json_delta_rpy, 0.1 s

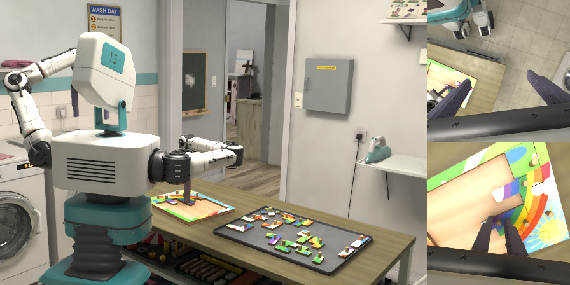R 523 -124 30, 0 0 -100, 92 39 0, 26. L 356 236 405, 0 0 -100, 0 100 0, 128. Base. Camera -1274 -708 697, 95 25 -21, 26 -97 2

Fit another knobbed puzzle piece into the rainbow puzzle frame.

{"right": {"position": {"x": 0.0, "y": 0.0, "z": 0.9}}}
